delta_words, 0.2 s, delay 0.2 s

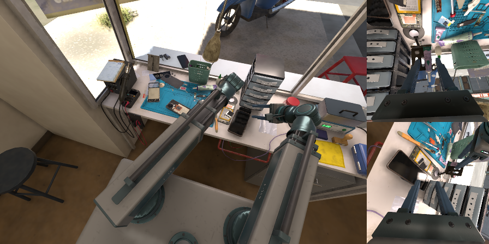R 348 619 453, -34 72 61, -2 -65 76, 40. L 245 619 626, 20 72 67, -96 0 29, 41. Camera 761, 0 84 54, 100 0 0

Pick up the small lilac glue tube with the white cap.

R right 0 tipnear 17 cw 36 tipleft 31 L right 5 down 4 away 18 tipnear 1 close 3
